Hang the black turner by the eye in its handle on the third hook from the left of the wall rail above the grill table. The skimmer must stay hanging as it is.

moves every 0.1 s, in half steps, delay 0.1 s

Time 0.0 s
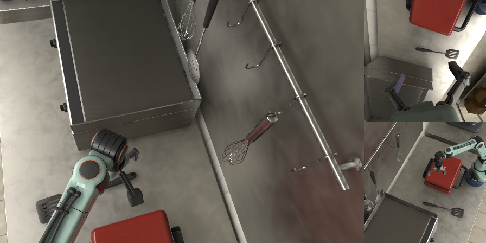C565 R485666289500600501434501425092e460620225

hold
R490514503502496498500
R474534508504490494496
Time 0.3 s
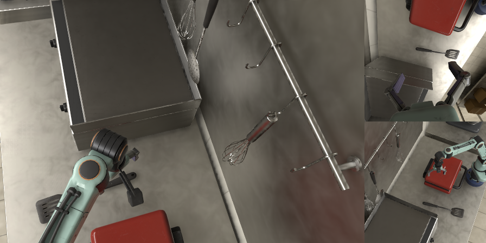C565 R485666289500600501434501424092e460620225

R457558513505476484500
R449572517508462473489
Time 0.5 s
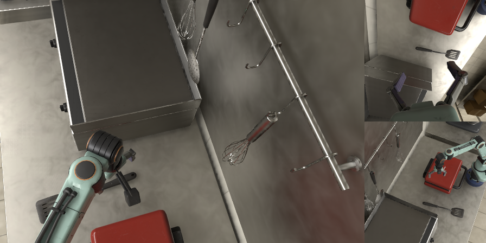C565 R482671290503600503439504421088e457619224

R449578515510450463500
R455580513510446459484
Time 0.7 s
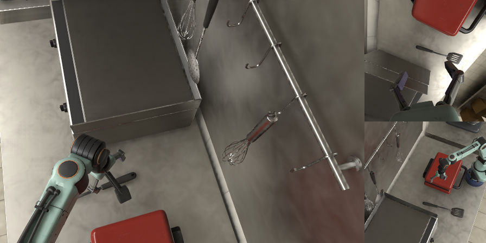C565 R477678291512599507451512414077e451618224

R459582512505446456500
R463584512503446454483
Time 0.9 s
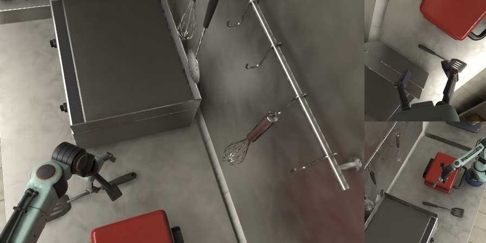C565 R473685292523597512468519407065e446618223

R465586512499446452500
R467590510497448452486
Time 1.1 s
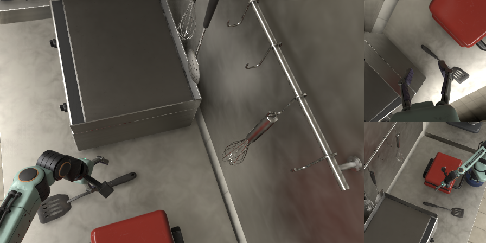C565 R470692293534592517486523404053e442619224

R468592508493450450500
R472594508491452450497
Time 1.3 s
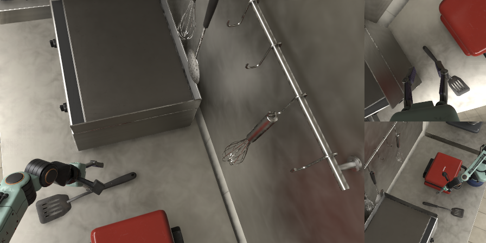C565 R468698294542588520500523403044e440620226

R476596507487452449500
R478600507485456449500
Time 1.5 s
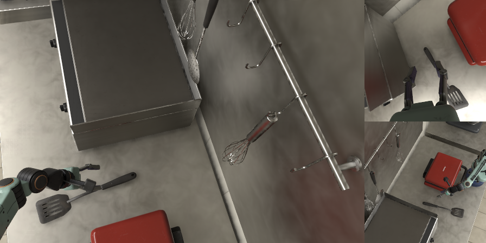C565 R465709295554580526521517404042e432625232

R480608505485462453500
R482620505488470461500
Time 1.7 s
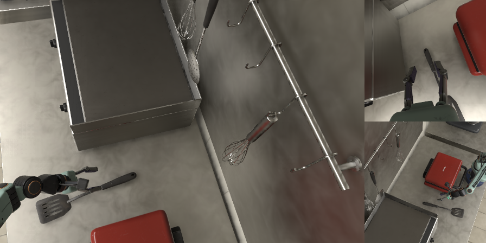C565 R464715295561574528532510406042e429628235

R488620503492480472500
R492612502
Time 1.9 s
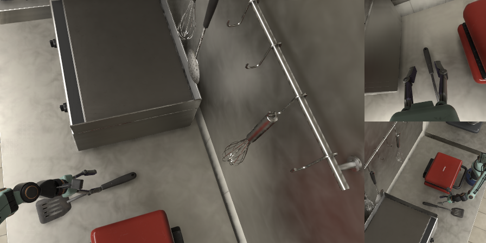C565 R462728296567567532542501409042e420640244

R494588500
R496566500500498500500
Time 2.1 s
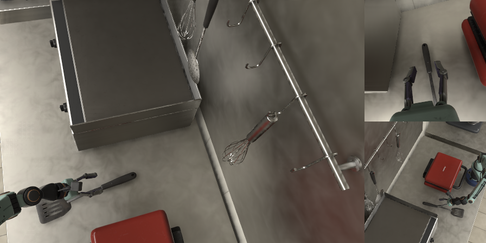C565 R462735296568565533543500410042e418644246

R498542500
hold
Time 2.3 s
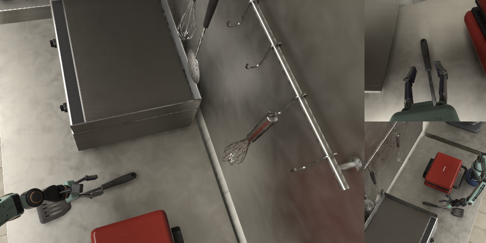C565 R462741296568565533544500410042e417651250

R500508500
hold
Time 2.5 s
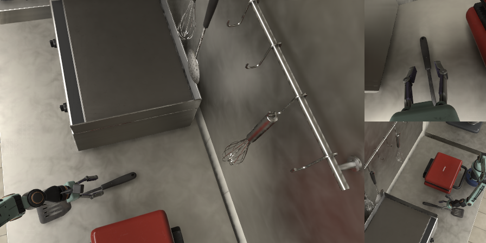C565 R462742296568565533544500410042e417652250

hold
R502500500
R508508502
R516520505
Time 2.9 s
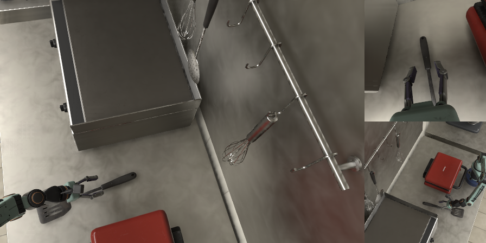C565 R462742296568566533544500410042e417652250

R522532507
R522538505
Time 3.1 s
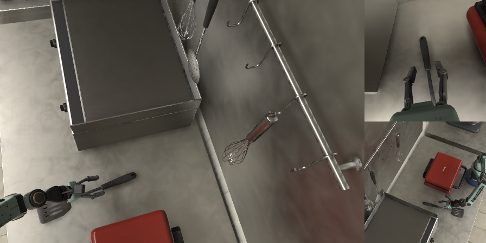C565 R463743296568566533544500410042e417653251

R516536503
R512532503
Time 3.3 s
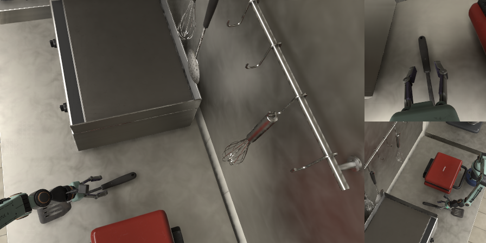C565 R465748297568566533544500410042e418657253

R506524502
R502516502
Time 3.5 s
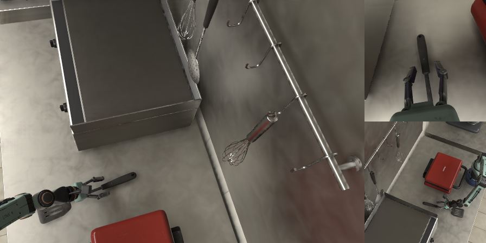C565 R466750297568566533544500410042e419659254

R500508500
R500504500
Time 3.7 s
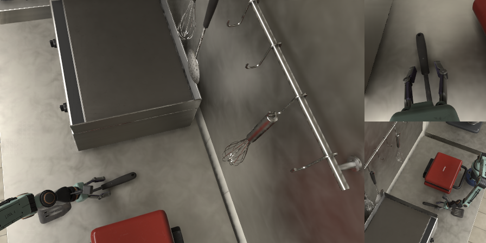C565 R466751297568566533544500410042e419660255

hold
R500500500500500500460
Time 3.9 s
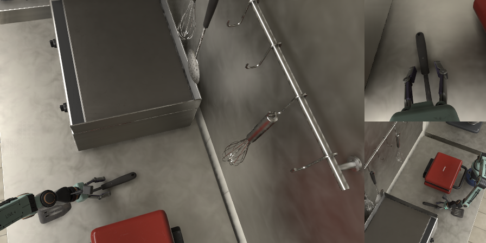C565 R466752297568566533544500410042e419660255

R500500500500500500460
R500500500500500500460
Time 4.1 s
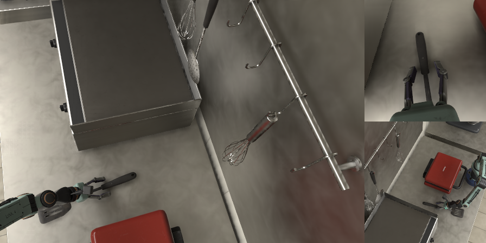C565 R466752297568566533544500410042e419660255

hold
R500500500500500500468
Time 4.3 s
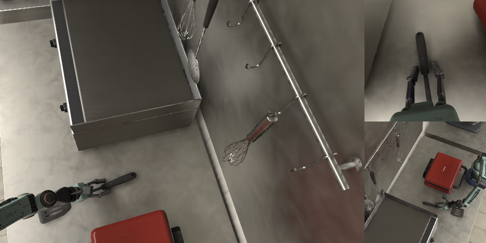C565 R466752297568566533544500410019e419660255

hold
hold
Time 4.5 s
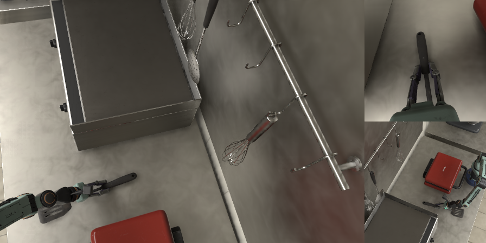C565 R466752297568566533544500410019e419660255

hold
R500480500e496484492
R502458500e497466484
R506426504
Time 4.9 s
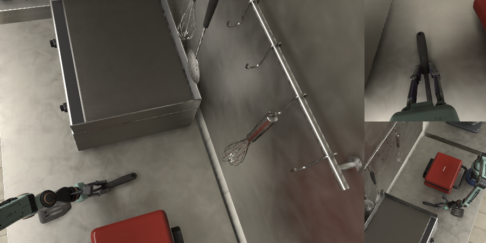C565 R466751297568566533544500410019e418660254

R510406505
R517388511500498500500
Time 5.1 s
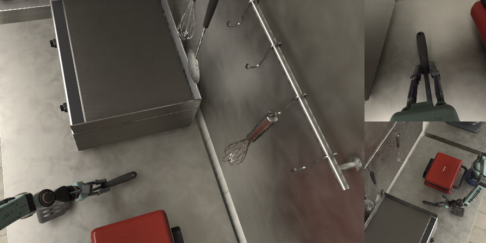C565 R467746297568566533544500410019e418655253

R521380515500494500500
R527376518500490498500
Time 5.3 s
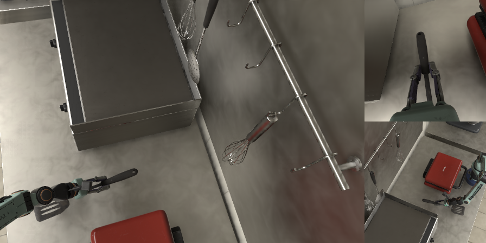C565 R468734298567566534545500410019e422644247

R531376520500488498500
R535378522502488496500
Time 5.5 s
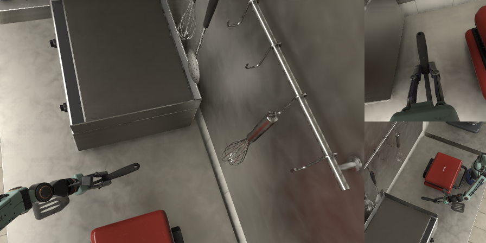C565 R470726300567566535547500412019e423640245

R540378526504486494500
R542378528507486490500
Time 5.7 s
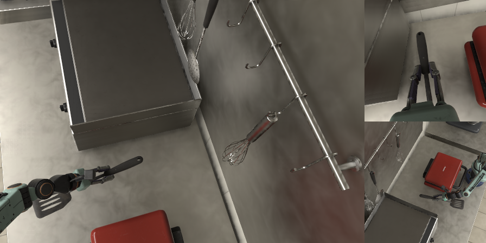C565 R473716301566565538550500413019e426633240

R542378530509486485500
R544380530509488485500
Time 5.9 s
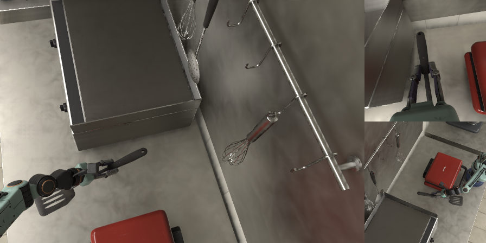C565 R477703304566562543555500416019e431627234

R546382529511488483500
R548382531511488485500
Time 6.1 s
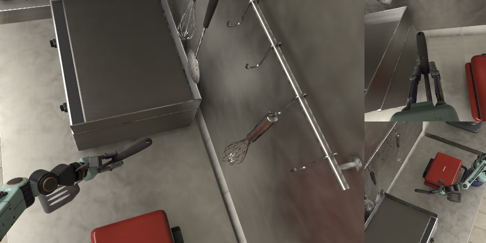C565 R481692307567558547558500418019e433624231

R550382531513486483500
R550382533513486485500
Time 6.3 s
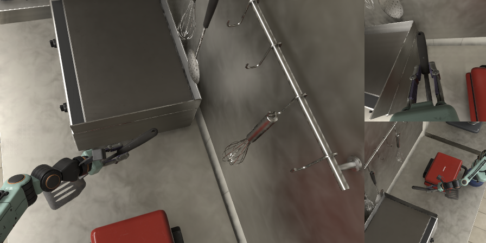C565 R485682310567553551561500420018e435622228

R550384533513486483500
R550384535513486485500e517490485
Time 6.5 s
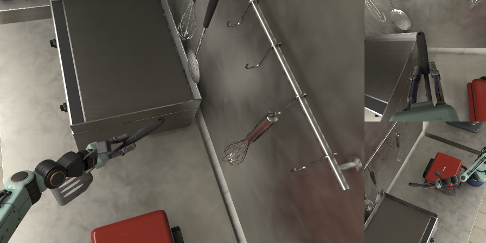C565 R488675312568549555563500423018e436621227

R548384535515486483500
R548384535515484483500
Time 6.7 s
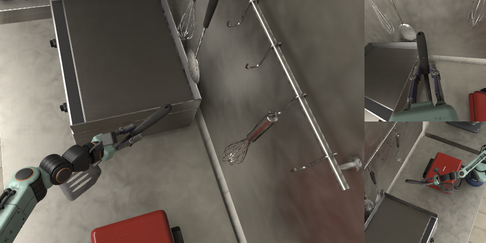C565 R494662315567542561567500426018e439620225

R548384535517484483500
R548384533515482485500
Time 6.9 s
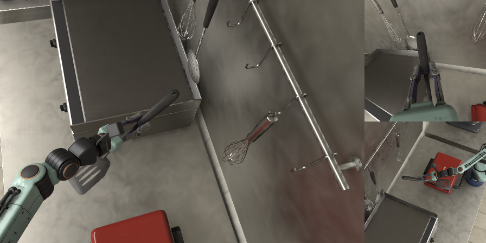C565 R498652319566536566570500429018e441619225

R546384533513484487500
R540394530510486491500
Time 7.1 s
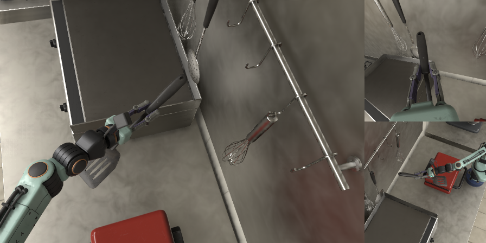C565 R501645321565531569573500432018e442619225

R529410524508490494500
R519432517
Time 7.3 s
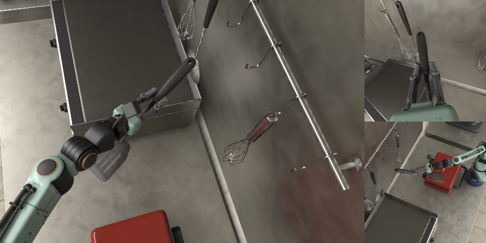C565 R505635324563527573576500435018e444619226

R513450511
R506472508500498500500
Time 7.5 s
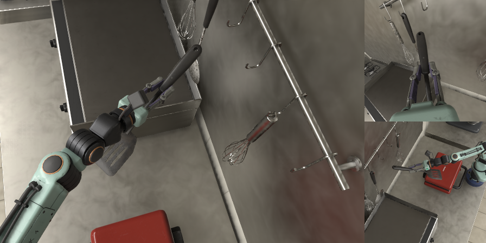C565 R507627326561525575578500437018e446620228

hold
hold
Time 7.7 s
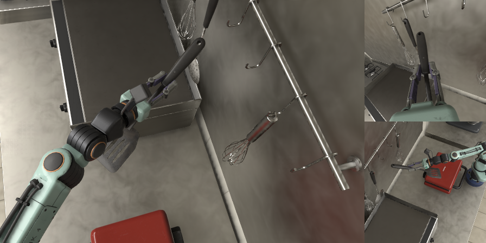C565 R508625326561525575578500437018e447621228

hold
R504484500
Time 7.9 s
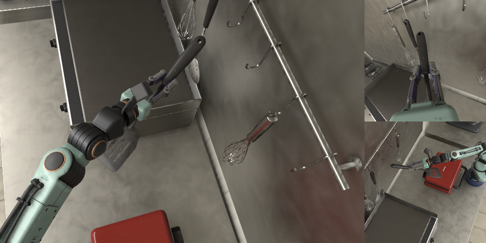C565 R508625326561525575578500437018e447621228

R508466502
R518446503500498500500
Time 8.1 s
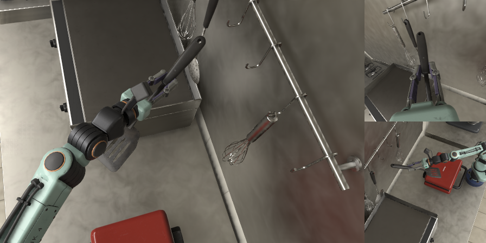C565 R508624326561525576578500437018e447621228

R526436502500496500500
R538436506500494500500
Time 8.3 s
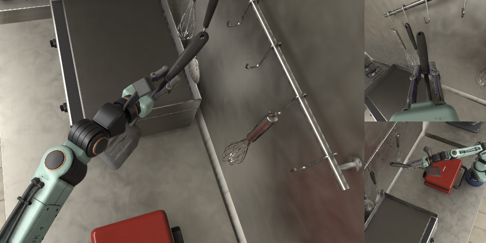C565 R509620327560525576578500438018e448621229

R545442509500494500500
R545460513
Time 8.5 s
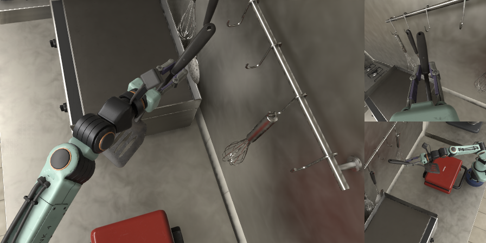C565 R513613327559525577579500439018e455624233

R539478516
R529494514
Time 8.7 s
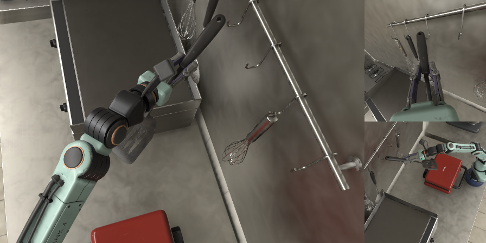C565 R516610328558526577580500440018e460627236

R521502511
R510506507
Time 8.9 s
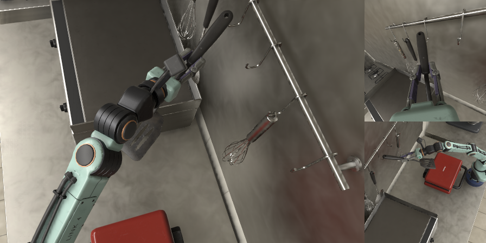C565 R519609329558525577580500440018e462629238

R504508504
R500510502
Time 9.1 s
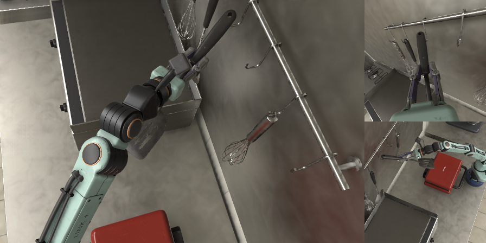C565 R520610330558525577580500440018e464630239

R500512500
R500514502
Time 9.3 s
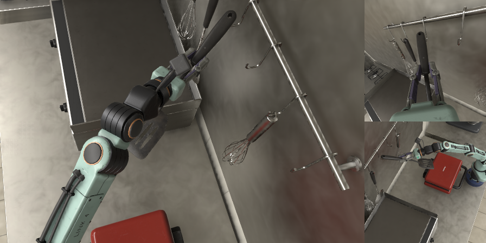C565 R520611330558525578580500440018e463630238

R500514502
R500512502
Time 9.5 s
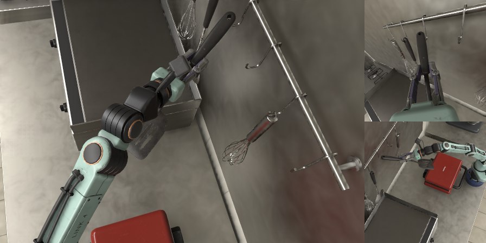C565 R520612330558525577580500440018e462629238

R500512502
R502512502
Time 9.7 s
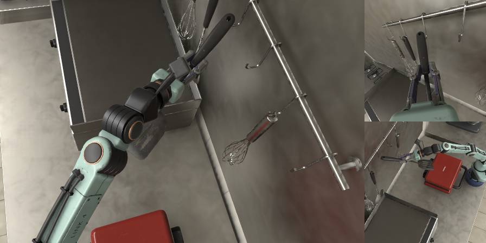C565 R520613331558525578580500440018e462629238

R502512500
R502508500
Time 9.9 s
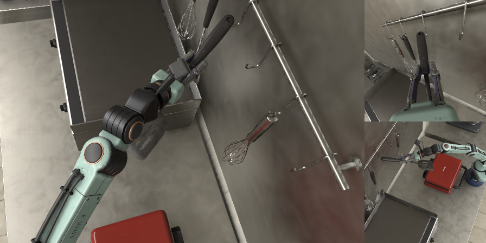C565 R520614331558525578580500440018e461629237

hold
hold
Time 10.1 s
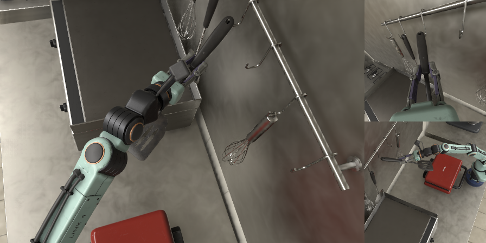C565 R520615331558525577580500440018e461628237

R500508504506500496500
R502516508514502491500
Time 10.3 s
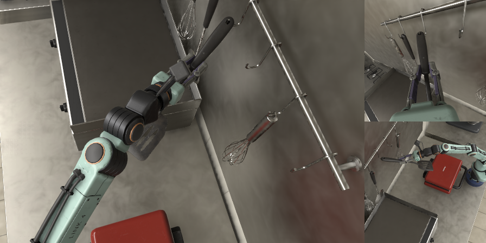C565 R520615331558525578580500440018e460628237

R503528512521506485500
R505534516527510478500
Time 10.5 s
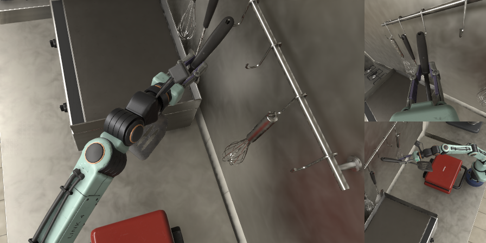C565 R520616331559522578580500440018e459628237

R505538522529516476500
R505536524529518474500
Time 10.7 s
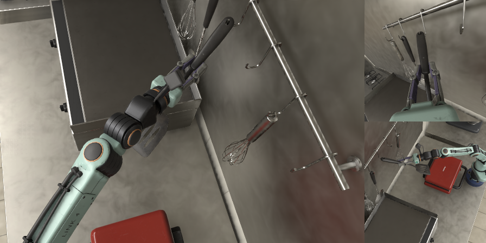C565 R521620333563509577578500437018e454628238

R506534526529520474500
R508532528526520472500
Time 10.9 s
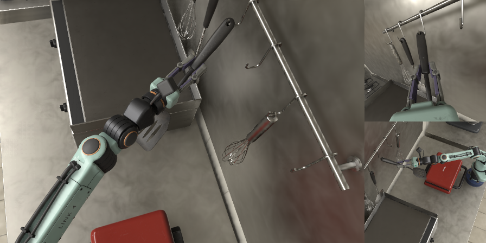C565 R522623335567498574574500433018e452631241

R514530529526520472500
R516528529526520470500
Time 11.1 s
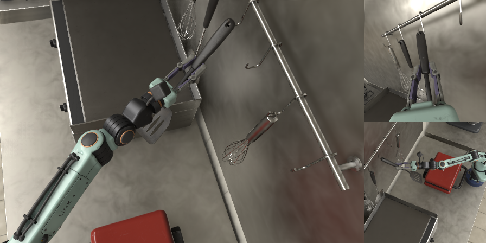C565 R522625337570489570571500429018e452633244

R522526529526518470500
R524524527524516469500
